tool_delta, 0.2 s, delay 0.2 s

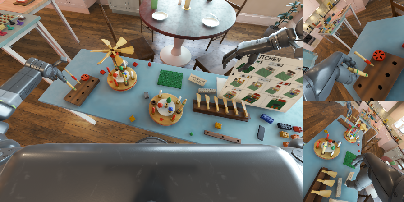R 380 373 375, 0 100 0, -91 0 42, 51, tips 15 14 124, 24 79 125, 6 80 125, -10 40 66, -21 39 60. L -568 560 449, 0 100 0, 69 0 -73, 12, tips 15 -34 124, 24 -60 125, 6 -60 125, -10 -40 66, -21 -39 60. Base. Head 0 62. Camera 705, 0 88 47, 100 0 0

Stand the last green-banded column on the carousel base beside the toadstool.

R500500500500500500501t500500500i500500500r500500499l500500500 L499500493500500500488t501490497i499504499m500504498r500500498l500500498
